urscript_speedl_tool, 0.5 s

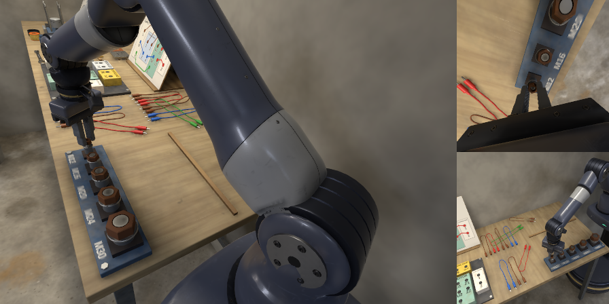R -317 411 544, -1 100 1, -33 1 -94, 18. Base. Camera 483, 9 59 80, 99 -15 0

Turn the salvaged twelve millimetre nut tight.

speedl(in_tool([-0.001, 0.000, 0.000, 0.00, 0.00, -0.09]), a=5)
rq_move(178)
set_base([0.000, 0.000, 0.000])
